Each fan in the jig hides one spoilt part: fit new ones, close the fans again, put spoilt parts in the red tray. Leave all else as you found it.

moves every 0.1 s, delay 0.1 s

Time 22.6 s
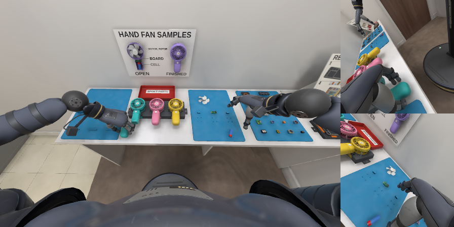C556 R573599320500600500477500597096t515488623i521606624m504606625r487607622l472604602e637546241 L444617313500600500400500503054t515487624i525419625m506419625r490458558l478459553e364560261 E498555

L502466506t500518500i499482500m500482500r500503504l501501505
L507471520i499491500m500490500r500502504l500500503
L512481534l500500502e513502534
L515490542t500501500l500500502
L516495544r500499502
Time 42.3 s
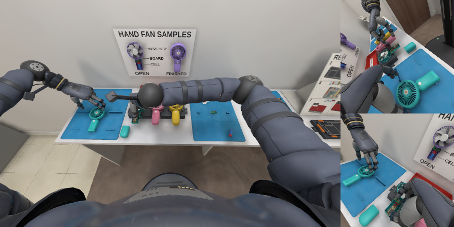C556 R457601326465593486468502595019t515523624i515571625m507544574r490540566l478539559e562562321 L402608341500600500400500502088t515505624i523401625m506401625r490460566l479461559e366559268 E498555

hold
hold
R501500498
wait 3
Rt500499501i500502501
R500500500t499492502i499510502
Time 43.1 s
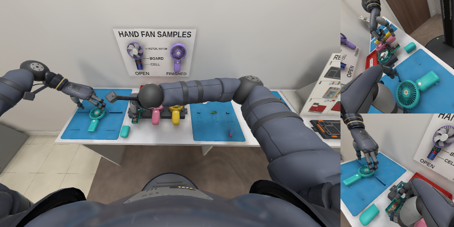C556 R457601326465593486468502595019t515523624i515571625m507544574r490540566l478539559e562563321 L402608341500600500400500502088t515505624i523401625m506401625r490460566l479461559e366559268 E498555

Rt499480502i499522501
Rt500471499i500529498
Rt501473497i501524496
hold
hold
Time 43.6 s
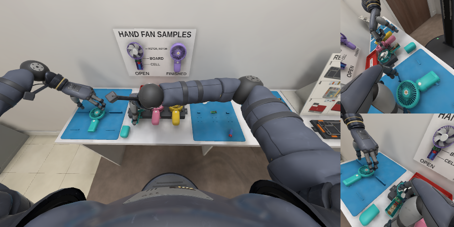C556 R457601326465593486468502595069t515490624i515604624m507544574r490540566l478539559e562563321 L402608341500600500400500502088t515505624i523401625m506401625r490460566l479461559e366559268 E498555

Ri500502500
hold
hold
R500501500501498500500t500508501i500484502e502495501
R500501500501496499500t500512501i500488502e502495501
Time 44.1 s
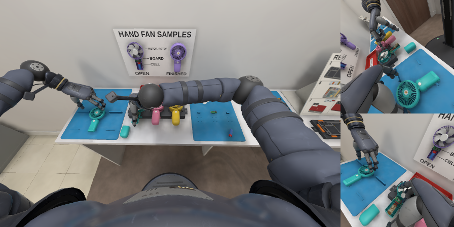C556 R457601326466593486467502594069t515489623i515602625m507544574r490540566l478539559e562562321 L402608341500600500400500502088t515505624i523401625m506401625r490460566l479461559e366559268 E498555

R500501500502494499500t500514501i500488501
R499502500502492499500t500511497i500489489
R499504500502489498500t500511490i500489487
R500504501503488498500t500513483i501489483
R500504501504486498500i501491490
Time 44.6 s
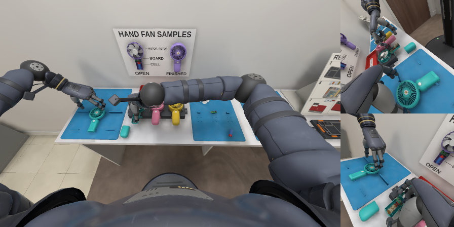C556 R457602326470594485454500589039t516509619i515581615m507544574r490540566l478539559e563561321 L402608341500600500400500502088t515505624i523401625m506401625r490460566l479461559e366559268 E498555

R499505500504485498500t500511491i501490495
R499505500503484497500t501511497i501490499
R499505500504484497500t501510499i500495500e502492501
R499505500504484498500t501508499i500495500e501491501
R499505500504484498500t500499499i500497499e500493501
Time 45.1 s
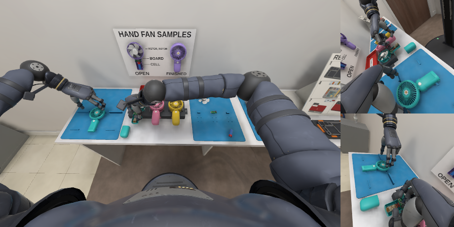C556 R457605326479597484431497572016t517525607i517568608m507544574r490540566l478539559e565559321 L402608341500600500400500502088t515505624i523401625m506401625r490460566l479461559e366559268 E498555

R499505500504484497500t500506497i502488495m500500498r500500498l501501498
R499505500503484497500t500499500i500498500m500500501r500500501l501500500
R499505500503484497500t501502501m500500501r500500501
R499505500504484497500t501503500i500499501m500500501r500500501
R499505499504484498500t501513495i502488494m500500497r500500497l500500498
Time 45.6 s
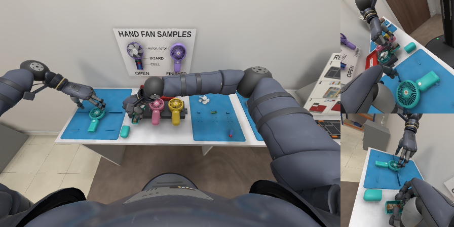C556 R456608326490599486411497545010t518529606i518563607m507544574r490540566l479539559e563555322 L402608341500600500400500502088t515505624i523401625m506401625r490460566l479461559e366559268 E498555

R499505499504484498500t500500501i500502501m499500500r500499500l500500501
R499505500504484497500t500496502r500500501l500500501
R499504500504484497500m500500502
R500504500503485498500
R500504499503487498500
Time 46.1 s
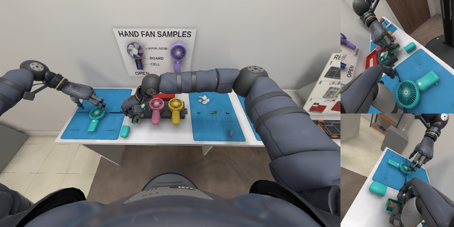C556 R456611326498600491402499520010t518529607i518565608m506544574r490540566l479539560e561555322 L402608341500600500400500502088t515505624i523401625m506401625r490460566l479461559e367559268 E498555

R500504499503490498500
R500503500502492499500
R500502500501494499500e498499500
R500501500501496499500
hold
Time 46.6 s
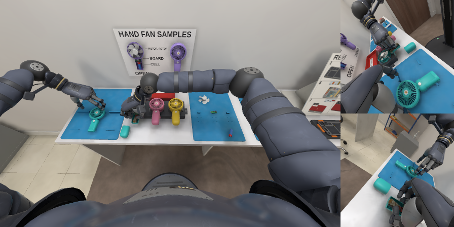C556 R456612326501600495400502504011t518529607i518565608m506544574r490540566l479539560e559556322 L402608341500600500400500502088t515505624i523401625m506401625r490460566l479461559e366559268 E498555

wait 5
R500499500
hold
hold
R500500499
R500501499
R500505499500499500500
R500509499
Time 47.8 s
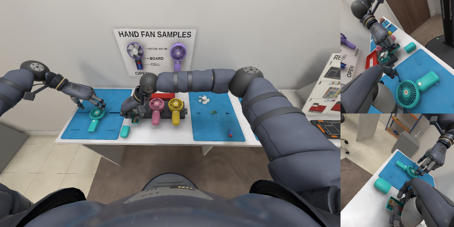C556 R456612326502600495400502503011t518529607i518565608m506544574r490540566l479539560e558556322 L402608341500600500400500502088t515505624i523401625m506401625r490460566l479461559e366559268 E498555

R500509500
R500508500
hold
hold
hold
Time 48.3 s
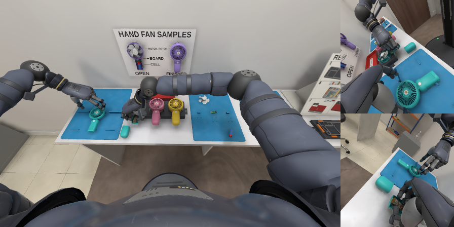C556 R456616326502600495400502502011t518529607i518565608m506544574r490540566l479539560e558558322 L402608341500600500400500502088t515505624i523401625m506401625r490460566l479461559e366559268 E498555

Rt500505500i500495500
hold
hold
Ri501495500
Rt500501500
Rt500499500i501495501
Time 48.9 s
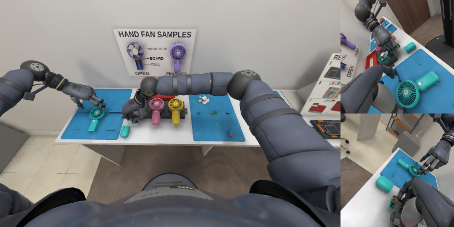C556 R456616326502600495400502502003t518534607i518559608m506544574r490540566l479539560e558558322 L402608341500600500400500502088t515505624i523401625m506401625r490460566l479461559e366559268 E498555

Rt500500499i500499500
Rt500503497i500497497m500500498r500500498l500500498
Rt501507496i501495496m500500497r500500497l501500497
Rm500500497
Rt500508497i501492497m500500497r500500497l501501497
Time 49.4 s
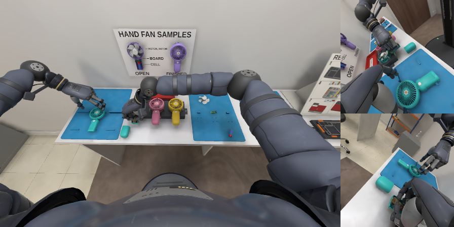C556 R456616326502600495400502502002t518534606i519558607m507544572r490540564l479539558e558558322 L402608341500600500400500502088t515505624i523401625m506401625r490460566l479461559e366559268 E498555

R500499500m500500497r500500497
R500498500m500500497l500500498
R500497500t501508496m500500497r500500497l500500498
R500494500
R500491500m500500497r500501497l500501498
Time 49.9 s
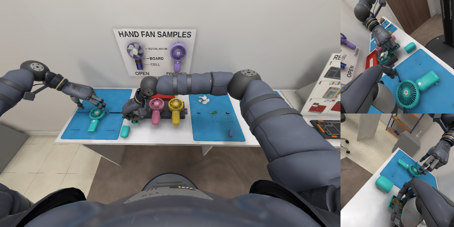C556 R456616326502600495400502502002t517533607i518558608m507544568r490540561l479539555e558558322 L402608341500600500400500502088t515505624i523401625m506401625r490460566l479461559e366559268 E498555

R500492500
Rm500500497r500501498l500501498
hold
hold
R500492499m500501499r499501499l500501499
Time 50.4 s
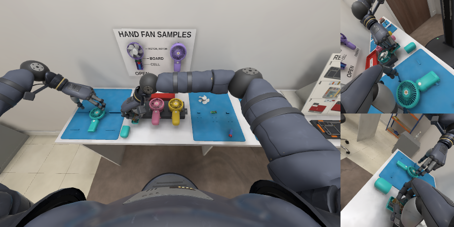C556 R456613326502600495400502502002t518533607i518558608m507544564r490541557l478541552e558556322 L402608341500600500400500502088t515505624i523401625m506401625r490460566l479461559e366559268 E498555

R500483501
R503476510501500500500
R506475520503500500500r500501499e504485501
R508483535505500500500e502487501
R511493547507500499500
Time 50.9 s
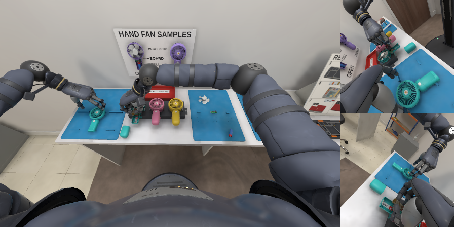C556 R457604330502600497400502502003t518533607i518558608m507545563r490542556l478542551e559552322 L402608341500600500400500502088t515505624i523401625m506401625r490460566l479461559e367559268 E498555

R513500551508500499500
R513500552509500499500
R513500551509499499500
R512502550508499500500e494503500
R510510546508500500500e492505500
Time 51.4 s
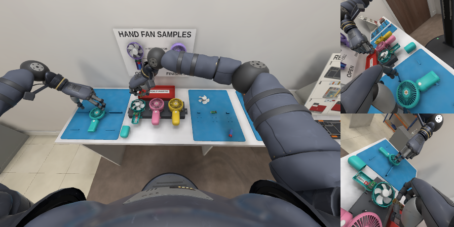C556 R464602357503599511400503502003t518533607i518558608m507545563r490542556l478542551e559552322 L402608341500600500400500502088t515505624i523401625m506401625r490460566l479461559e366559268 E498555

R509520539507500499500 Le500498501
R506531523504500499500
R502536509
R500535500
R500529499
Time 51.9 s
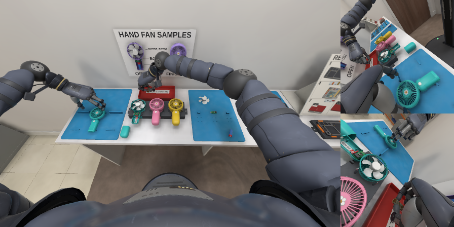C556 R468617374504598520400504502003t518533607i518558608m507545563r490542556l478542551e554561321 L402609341500600500400500502088t515505624i523401625m506401625r490460566l479461559e366558268 E498555

R500521500501500500500
R500514500
R500507500
hold
hold
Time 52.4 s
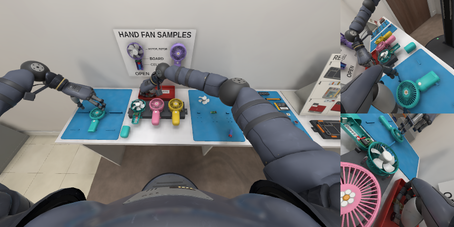C556 R468625374504598520400504502003t518533607i518558608m507545563r490542556l478542551e553565320 L402609341500600500400500502088t515505624i523401625m506401625r490460566l479461559e366558268 E498555

hold
Rt500504498i501496498
R500498499t499500500i500499500
Rt500498500i500502500
R501498500t500497500i499503500
R501497500t500496500i499504499
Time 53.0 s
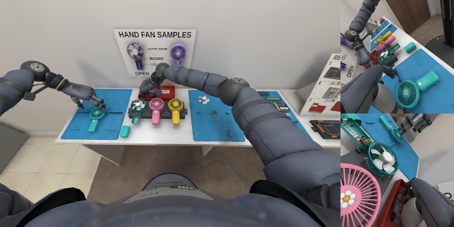C556 R468625374504598521400504502004t517532607i518559608m507545563r490542556l478542551e553564321 L402609341500600500400500502088t515505624i523401625m506401625r490460566l479461559e366558268 E498555

R500495500t500496500i499506500m500499504r500498502l500499501
R500487500t500498500m500500506r500498506l500499503
R500477500m500500506r500500505l500499503
R501463500m500500506r500500504l501498506e506477504
R504455498m500499505r500500502e510472504
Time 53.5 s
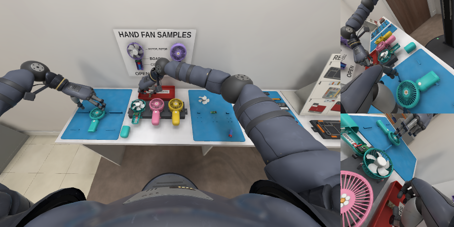C556 R468617374504598521400504502011t517528607i517565608m507544569r490541561l478541554e554562321 L402609341500600500400500502088t515505624i523401625m506401625r490460566l479461559e366558268 E498555

R518462490499502501500r500500502l500500503
R534476480497504501500m500500502r500500502l500500502
R545489475496505501500r500500502
R548496473496506501500r500500502
R549499472496506501500r500500502l501500501e556494484
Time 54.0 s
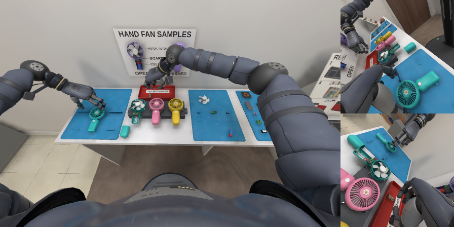C556 R482603365504598517400503508011t517528607i517565608m507544574r490541564l478539559e571551321 L402608341500600500400500502088t515505624i523401625m506401625r490460566l479461559e366558268 E498555

R548499472496506501500
R548500472496505501500r500499501
R549500472496505501500
R549500472496506501500
R549499472496506500500e545497466
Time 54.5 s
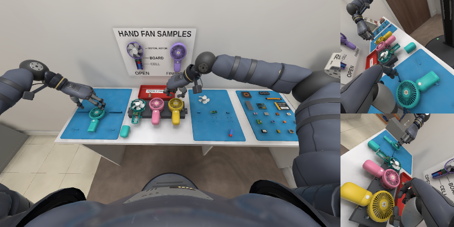C556 R508602350503599511402501518011t517528607i517565608m507544574r490540566l479539560e599550309 L402608341500600500400500502088t515505624i523401625m506401625r490460566l479461559e366558268 E498555

R549499472496505500500e542496463
R549500472496505501500e541497458
R549501472496505501500
R548500472496506501500
R548499473496506500500
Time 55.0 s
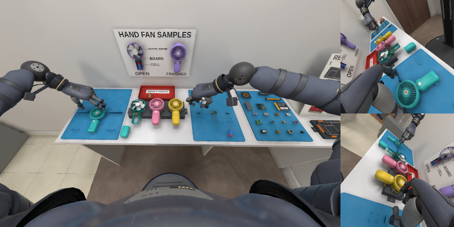C556 R534602334502600505404500528011t517528607i517565608m507544574r490540566l479539560e622549288 L402609341500600500400500502088t515505624i523401625m506401625r490460566l479461559e366559268 E498555

R548499473496505500500
R548499472496505501500
R548499472496505501500
R548500473496505501500
R546503474496505501500
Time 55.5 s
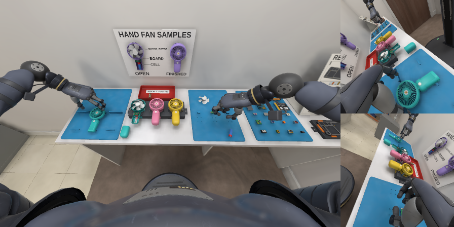C556 R560601319500600498407501538011t517528607i517565608m507544574r490540566l479539560e635548258 L402609341500600500400500502088t515505624i523401625m506401625r490460566l479461559e366559268 E498555

R535515480497504500500
R522527488498503500500
R510530495
R503524499
R500513500
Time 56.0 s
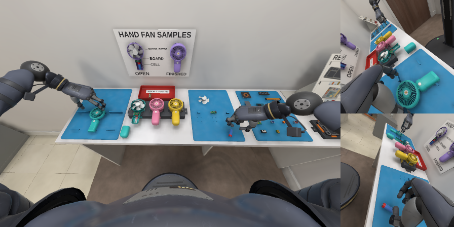C556 R573612311499600495410501543011t517528607i517565608m507544574r490540566l479539560e637546240 L402609341500600500400500502088t515505624i523401625m506401625r490460566l479461559e366558268 E498555

hold
hold
hold
R500507501
R499515501
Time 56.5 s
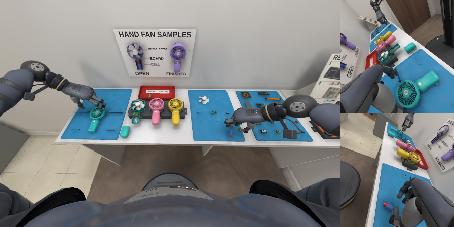C556 R573614311499600495410501543011t517528607i517565608m507544574r490540566l479539560e637546241 L402609341500600500400500502088t515505624i523401625m506401625r490460566l479461559e366559268 E498555

R499522500
R500523500500500499500
R500520500
R500513500
R500507500
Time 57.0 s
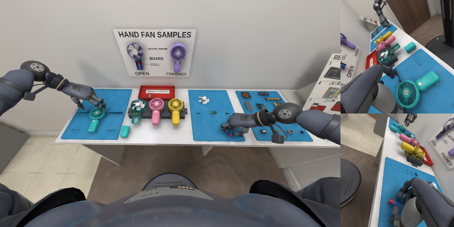C556 R573625311500600494410502543011t517528607i517565608m507544574r490540566l479539560e637548245 L402609341500600500400500502088t515505624i523401625m506401625r490460566l479461559e366558268 E498555

R500502500
hold
hold
Rt500505500i501494500
hold
Ri501494500
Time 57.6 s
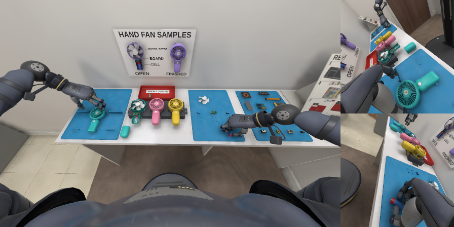C556 R573626311500600494410502543008t517531607i518563608m507544574r490540566l479539560e637548245 L402609341500600500400500502088t515505624i523401625m506401625r490460566l479461559e366558268 E498555

Rt500502500i501494500
Ri500494500
Rt500499499i500499499
Rt500501498i500497497r500500499l500500499
Rt501505497i501495496m500500497r500500497l500500497
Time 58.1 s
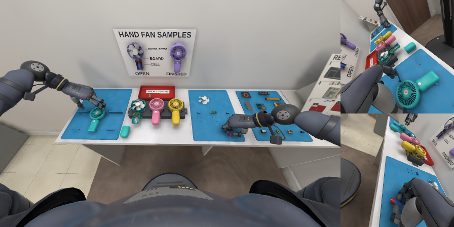C556 R573626311500600494410502543003t517532606i518557608m507544574r490540566l479539560e637548245 L402609341500600500400500502088t515505624i523401625m506401625r490460566l479461559e366558268 E498555

Rt501507496i501493496
Rm500500497r500500497l501500497
Rt501508496i502491496m500500497r500500497l501501498
R500498500m500500497l501501498
R500496500t500507496m500500497r500500497l500500498
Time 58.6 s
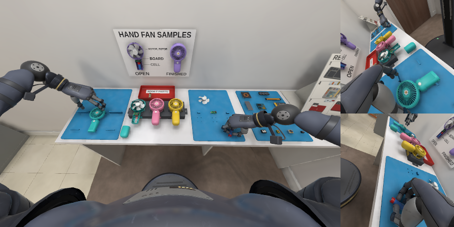C556 R573625311500600494410502543002t518533607i519557609m507544569r490540561l479540555e637548245 L402609341500600500400500502088t515505624i523401625m506401625r490460566l479461559e366558268 E498555

R500493500
R500489500t500508496m500500497r500501497l500500498
R500485500
R499487500
Rm500500497r500501498l500501498
